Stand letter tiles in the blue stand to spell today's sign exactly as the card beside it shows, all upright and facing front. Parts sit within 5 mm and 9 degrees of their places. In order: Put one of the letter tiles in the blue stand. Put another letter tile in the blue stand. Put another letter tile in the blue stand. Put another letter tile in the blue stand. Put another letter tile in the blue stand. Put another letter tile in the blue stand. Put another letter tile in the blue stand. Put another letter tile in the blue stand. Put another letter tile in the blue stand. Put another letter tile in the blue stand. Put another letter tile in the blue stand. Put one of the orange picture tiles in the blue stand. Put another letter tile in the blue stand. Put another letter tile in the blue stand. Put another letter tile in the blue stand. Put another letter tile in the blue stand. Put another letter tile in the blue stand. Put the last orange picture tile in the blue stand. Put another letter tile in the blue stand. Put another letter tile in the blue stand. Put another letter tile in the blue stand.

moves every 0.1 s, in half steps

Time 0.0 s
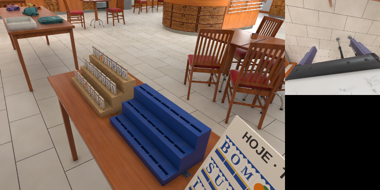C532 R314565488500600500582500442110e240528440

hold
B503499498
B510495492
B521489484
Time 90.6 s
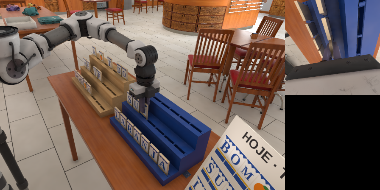C532 R502617408500600501583499555007e436545469

R500518500
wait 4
R500502500500500500519
hold
hold
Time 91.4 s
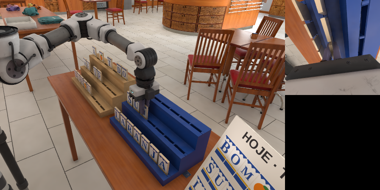C532 R502618408501600500583499555007e436546469

hold
hold
hold
R500496500
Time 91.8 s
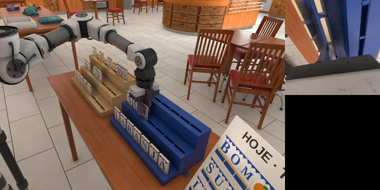C532 R502619408501600500583499555026e436546469

R500474500
R499450502
R494424513
R488412527
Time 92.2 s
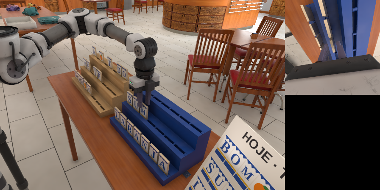C532 R501607410501600501583499555026e434542469

R479418552499500502500
R469434574
R462452588
R459462596
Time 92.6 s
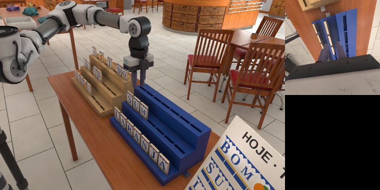C532 R495595425500600500583500555026e421536473

R460470598
R460474598
R457478599
R457480599
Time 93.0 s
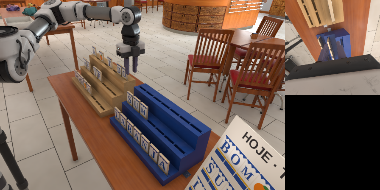C532 R487589445500600500583500555026e404535477

R460486598
R463494591
R471510568
R483520543
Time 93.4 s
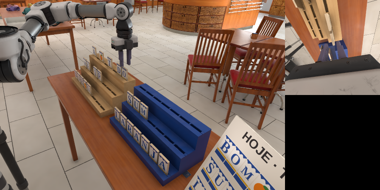C532 R480589461500600500583500555026e392537479

R492518518500500500500
hold
R500500500
hold
hold
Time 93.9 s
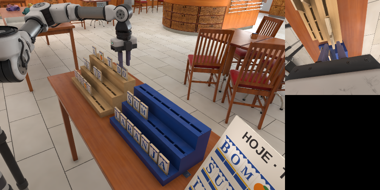C532 R480591463500600500583500555026e391539479

R501526498
R503550499
R503560499
R500552500500500500474
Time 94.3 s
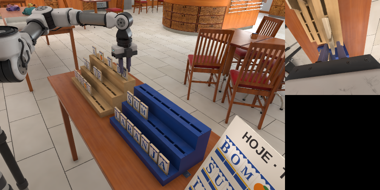C532 R480600463500600500583500555026e391542480

R500532500
R500514500
R500504500
hold
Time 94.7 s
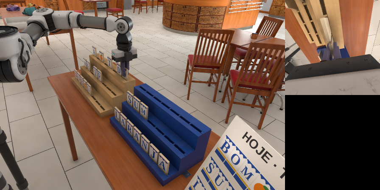C532 R480603463500600500583500555007e391544480

hold
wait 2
R500474500
R500444500
R501412498e501464492
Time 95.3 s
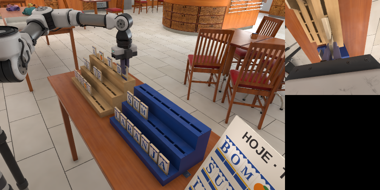C532 R480598463500600500583500555007e391542480

R503398493e507458490
R515402467
R531422437
R542450412
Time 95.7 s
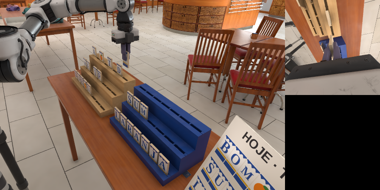C532 R483579457500600500583500555007e395533477

R547474401
R548488394
R549496392
R549500392
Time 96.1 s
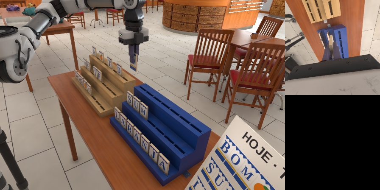C532 R492575436500600500583500555007e411528473

R548502394
R548502394e589504468
R548506394e597520465
R550518395e594522461
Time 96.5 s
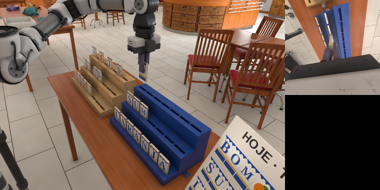C532 R502576414500600500583500555007e429528467

R546534402
R534562425
R521588453
R509606480
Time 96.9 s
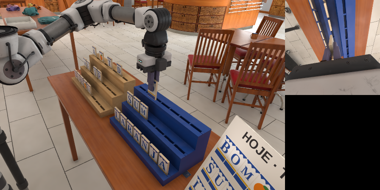C532 R509588398500600500583500555007e443533460

R502606495
R500586500
R500560500
R500532500
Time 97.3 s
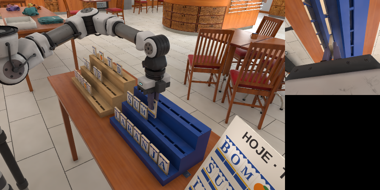C532 R510605397500600500583500555007e445541461

hold
hold
hold
R500524500
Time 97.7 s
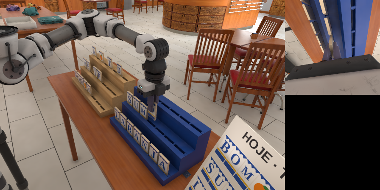C532 R510607397500600500583500555007e445541461

R500548500501498498500
R498552499
R500536500
R499526502
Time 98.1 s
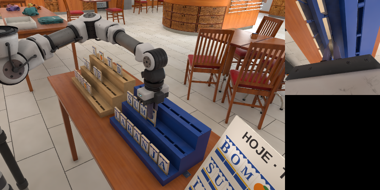C532 R510616397501600500583499556007e446545462

R500518500
R500510500
hold
hold
R500500500500500500519
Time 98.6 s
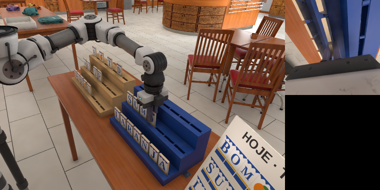C532 R510618397501600500583499556007e446547462

hold
hold
hold
hold
hold
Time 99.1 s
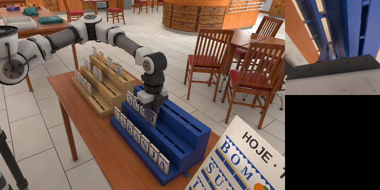C532 R510618397501600500583499556026e446547462

R499496502
R499472502
R499444502
R491416509
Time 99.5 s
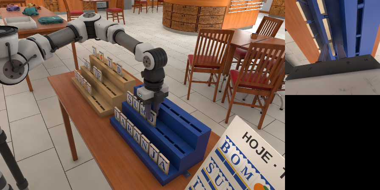C532 R509613397501600500583499556026e445544462

R476408524
R451428550499500502500
R430462572
R420492585
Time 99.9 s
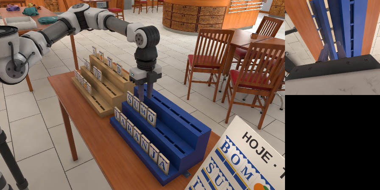C532 R501599406501600500583499556026e433537468

R417506587
R417514587
R417516587
R417516587e382522528
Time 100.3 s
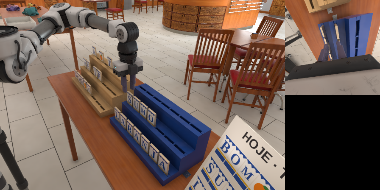C532 R484601424501600500583499556026e410538477

R417516587
R417516586502502501500
R417516586
R417516586
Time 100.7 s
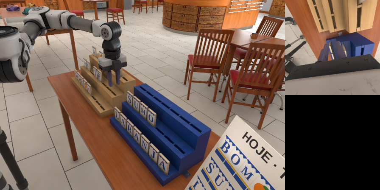C532 R467604442501600500583499555026e384543480

R418516588
R417516586499500502500
R417516587
R417516587
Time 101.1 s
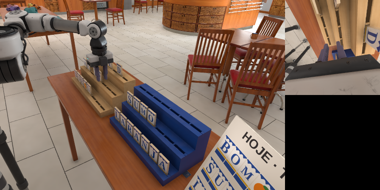C532 R451607460500600500583500555026e361547476

R417518586
R417520586
R419524586
R422532581
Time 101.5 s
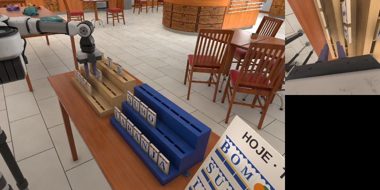C532 R434611477500600500583500555026e344551468

R430542572
R451548550
R473546530
R491528511
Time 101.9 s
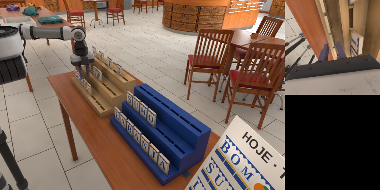C532 R424620488500600500583500555026e337556463

R497510503
R500500500502500501500
hold
hold
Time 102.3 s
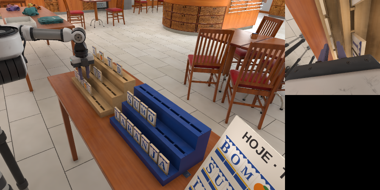C532 R423621489500600500583500555026e336556463

hold
R500528500
R500554500
R501562498498498499500e501538503
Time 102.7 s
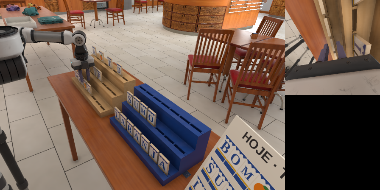C532 R423627489500600500583500555026e337559464

R500550500498498499474
R500532500500500500500
R500514500
R501504498
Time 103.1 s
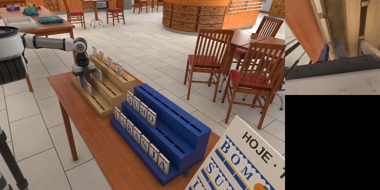C532 R423634489500600500583500555018e337563464

hold
hold
hold
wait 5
R500476500
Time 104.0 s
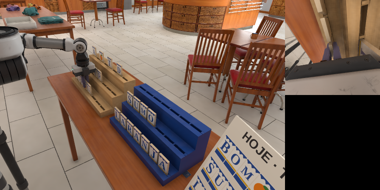C532 R423634489500600500583500555007e337563464

R500446500
R500414500
R501396498
R504388495
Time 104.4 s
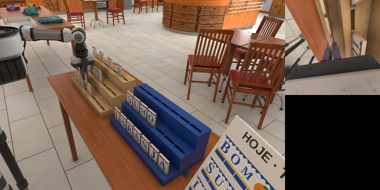C532 R424619489500600500583500555007e336555463

R513392486e506454501
R534408465e522458510
R554428443
R568450428500500500500
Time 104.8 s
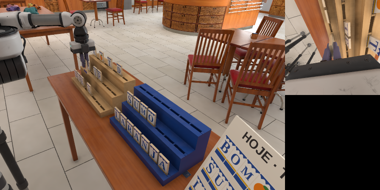C532 R429600482500600500583500556007e341545465

R573462421
R576472418
R576476418
R576478418
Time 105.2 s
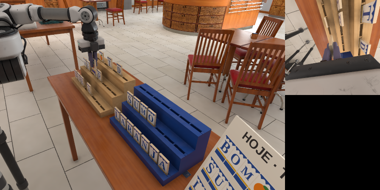C532 R444593466500600501583500556007e354539471

R577480416
R577480416
R577478416
R576478418
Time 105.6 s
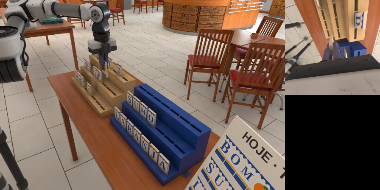C532 R460589449500600501583500556007e373532475

R576478418e609490512
R577480416e614506510
R579480417e615496499
R577480416e612482485
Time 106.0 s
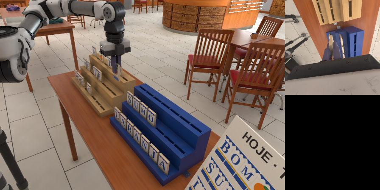C532 R475585432500600500583500556007e397530476

R577478416e614492481
R576480418e617512478
R576480418e612506470
R576480418
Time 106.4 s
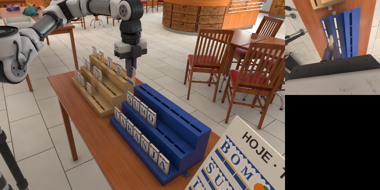C532 R491581415500600500583500556007e420530471

R575478416
R577482416
R576490418
R576506420499500497500
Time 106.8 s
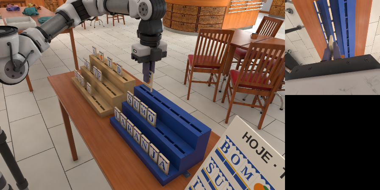C532 R506577398500600500583500556007e440526459

R570526424
R550562448
R525594474
R507610494
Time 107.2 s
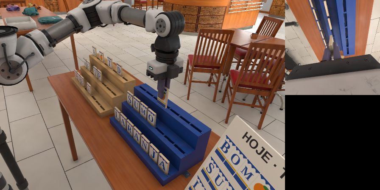C532 R517588386500600500583500556007e453531451

R500606500
R499584502
R499560502
R499530502
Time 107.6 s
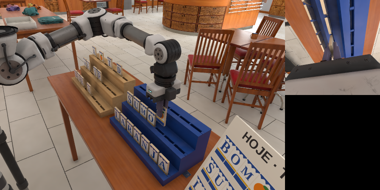C532 R517606386501600500583500556007e455539452

R500512500
R500500500
hold
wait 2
R502524501502500501500
